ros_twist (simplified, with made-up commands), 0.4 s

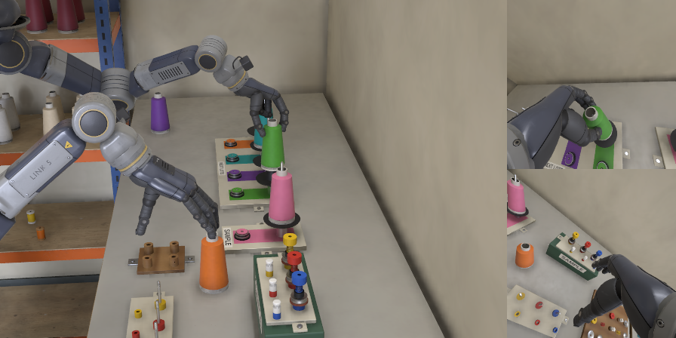R 478 -406 1087, 0 0 -100, 100 -1 0, 96, tips 15 -12 123, 21 106 124, 4 106 125, -13 107 122, -28 104 102. L 697 181 1025, 17 -29 -94, -87 -50 0, 38, tips 14 -21 124, 24 -74 125, 6 -74 125, -10 -43 56, -22 -42 51. Base. Camera 530 -1515 1693, 6 91 -41, 100 -8 -1

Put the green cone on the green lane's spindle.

right_twist: {linear: {x: 0.000, y: 0.000, z: 0.000}, angular: {x: 0.00, y: 0.00, z: 0.00}}
right_gripper: {position: 0.096}
right_thumb: {thumb_x: 0.000, thumb_y: 0.000, thumb_z: 0.000}
right_index: {index_x: 0.000, index_y: 0.000, index_z: 0.000}
right_middle: {middle_x: 0.000, middle_y: 0.000, middle_z: 0.000}
right_ring: {ring_x: 0.000, ring_y: 0.000, ring_z: 0.000}
right_little: {little_x: 0.000, little_y: 0.000, little_z: 0.000}
left_twist: {linear: {x: -0.002, y: 0.000, z: -0.062}, angular: {x: 0.00, y: 0.00, z: 0.00}}
left_gripper: {position: 0.024}
left_thumb: {thumb_x: 0.000, thumb_y: 0.000, thumb_z: 0.000}
left_index: {index_x: 0.000, index_y: 0.000, index_z: 0.000}
left_middle: {middle_x: 0.000, middle_y: 0.000, middle_z: 0.000}
left_ring: {ring_x: 0.000, ring_y: 0.000, ring_z: 0.000}
left_little: {little_x: 0.000, little_y: 0.000, little_z: 0.000}
cmd_vel: {linear: {x: 0.000, y: 0.000}, angular: {z: 0.000}}
